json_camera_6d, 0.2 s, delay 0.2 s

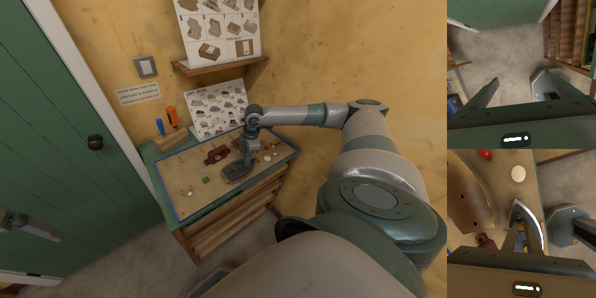R 112 61 739, 0 71 70, 19 69 -70, 23. L -534 278 399, 0 71 70, 83 -39 40, 128. Base. Head -34 44. Camera 621, 0 -71 -70
{"right": {"position": [0.112, 0.061, 0.739], "rotation": [0.982, -0.128, 0.135, 0.187, 0.688, -0.701], "gripper": 0.023}, "left": {"position": [-0.534, 0.278, 0.399], "rotation": [-0.563, -0.578, 0.591, 0.827, -0.393, 0.402], "gripper": 0.128}, "base": [0.000, 0.000, 0.000], "head": [-0.597, 0.774]}

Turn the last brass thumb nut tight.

{"right": {"position": [0.113, 0.059, 0.741], "rotation": [0.895, 0.314, -0.316, -0.445, 0.626, -0.640], "gripper": 0.020}, "left": {"position": [-0.534, 0.278, 0.399], "rotation": [-0.563, -0.579, 0.590, 0.827, -0.394, 0.402], "gripper": 0.128}, "base": [0.000, 0.000, 0.000], "head": [-0.596, 0.774]}
